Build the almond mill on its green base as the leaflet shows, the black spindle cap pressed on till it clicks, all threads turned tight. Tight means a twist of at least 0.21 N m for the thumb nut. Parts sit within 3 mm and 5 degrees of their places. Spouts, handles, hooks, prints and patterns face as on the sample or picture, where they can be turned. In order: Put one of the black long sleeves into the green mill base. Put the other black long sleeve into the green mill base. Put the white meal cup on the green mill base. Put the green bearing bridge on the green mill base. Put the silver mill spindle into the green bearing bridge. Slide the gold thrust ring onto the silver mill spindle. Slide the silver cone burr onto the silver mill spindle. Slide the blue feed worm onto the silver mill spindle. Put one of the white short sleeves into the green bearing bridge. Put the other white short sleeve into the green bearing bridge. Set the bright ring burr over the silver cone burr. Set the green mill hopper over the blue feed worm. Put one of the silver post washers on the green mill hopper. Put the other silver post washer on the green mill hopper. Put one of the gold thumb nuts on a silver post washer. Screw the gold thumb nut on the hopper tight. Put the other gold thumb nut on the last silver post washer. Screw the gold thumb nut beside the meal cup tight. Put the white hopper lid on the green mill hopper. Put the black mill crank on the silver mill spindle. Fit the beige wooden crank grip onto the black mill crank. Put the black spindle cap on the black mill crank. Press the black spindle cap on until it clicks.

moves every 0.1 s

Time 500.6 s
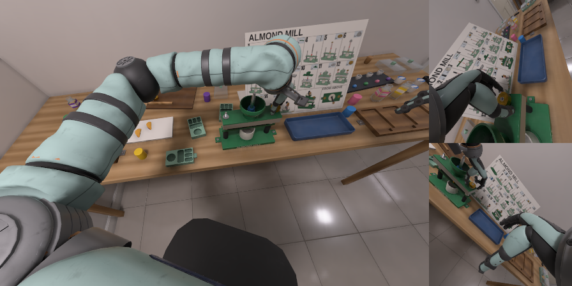C557 R598556292500600500489500599081t513490603i520588604m505589605e629519200 L548581335501600501435501424026t513487604i513435606m505463562e457543321 E517546

L497498500500491500500
L497498500500488500500
L498498499500485500500
L498499499500483500500
L498498499500483500500
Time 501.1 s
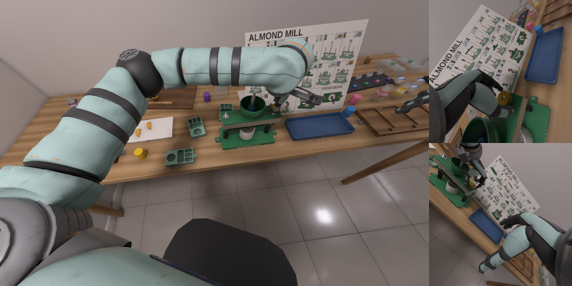C557 R598556292500600500489500599081t513490603i520588604m505589605e629519200 L547581336500600501458501409026t513487604i513435606m505463562e461540320 E517546

L498498500500483500500
L498498500500483500500
L498498499500483500500
L498498499500483500500
L499498499500483500500
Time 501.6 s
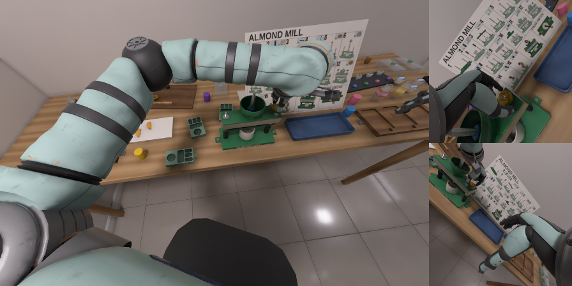C557 R598556292500600500489500599081t513490603i520588604m505589605e629519201 L546581336500600500490500401026t513487604i513435606m505463562e468534318 E517546

L498498499500483500500
L498498500500482500500
L498498500500483500500
L498498499500484500500
L498498499500485500500
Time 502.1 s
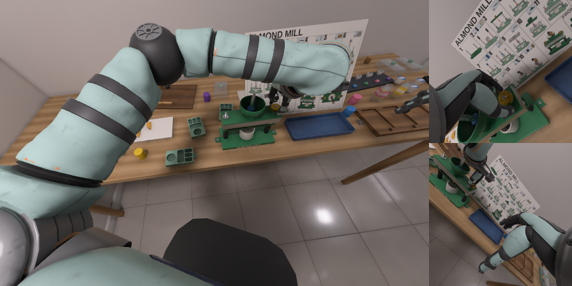C557 R598556292500600500489500599081t513490603i520588604m505589605e629519201 L546581336500600500522500403026t513487604i513435606m505463562e475529314 E517546

L499498499500489500500
L499498499500493500500
L498498499501496500500
hold
L499498499500500500500
hold
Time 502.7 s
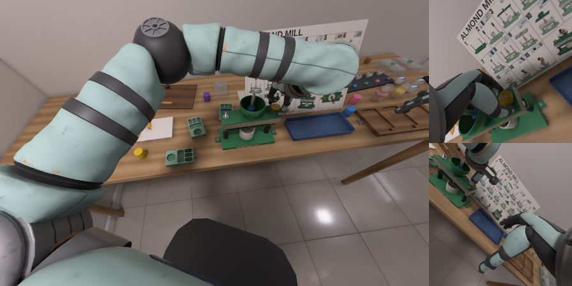C557 R598556292500600500489500599081t513490603i520588604m505589605e629519201 L546581336500600500532500405026t513487604i513435606m505463562e479527312 E517546

hold
L499499500
Li500501500
L499499499499501500500t500495500i500506500
hold
Li500506500
